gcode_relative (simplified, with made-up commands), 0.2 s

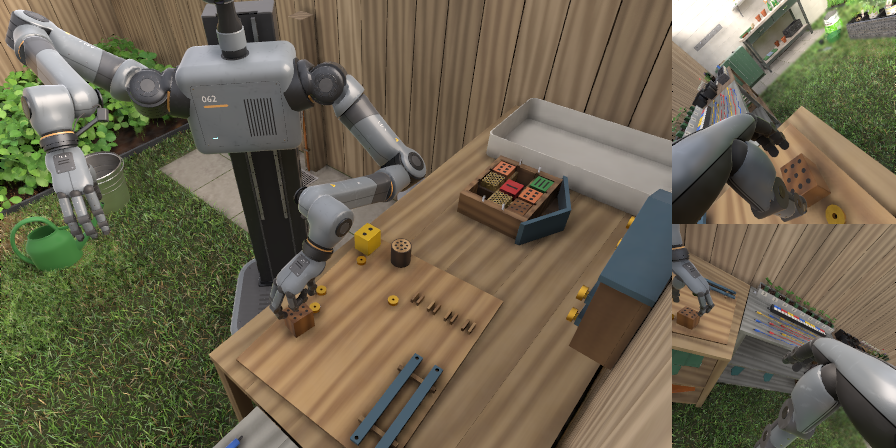R 452 -261 323, 0 1 -100, 94 34 0, 96, tips 17 -13 122, 29 106 123, 6 107 125, -18 107 121. L 533 122 102, -1 1 -100, -59 80 1, 64, tips 17 -6 124, 27 -87 125, 6 -87 125, -13 -40 67. Base. Camera 1196 233 946, -73 -1 -68, 3 100 -5

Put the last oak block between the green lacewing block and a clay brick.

T2 G91 G1 X0.1 Y-1.4 Z-4.8 A0.1 B0.1 C-0.8 S63.8
